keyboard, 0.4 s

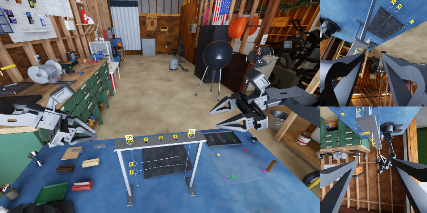R 180 245 327, -91 40 4, -4 1 -100, 66. L -217 290 303, 66 66 37, -59 15 79, 34. Head 4 32. Camera 691, 0 53 85, 100 0 0

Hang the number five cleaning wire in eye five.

L> d31 r20 s12 i9 e9 l7
